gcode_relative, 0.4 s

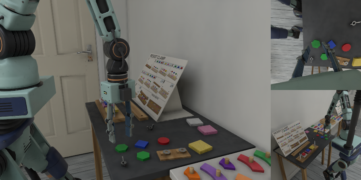R 360 -71 62, 0 0 -100, 85 53 0, 54. Base. Camera 355 -714 386, 9 96 -26, 99 -10 -3

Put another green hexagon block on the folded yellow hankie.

G91 G1 X0.5 Y0.0 Z-14.5 A0.1 B0.0 C0.8 S53.6
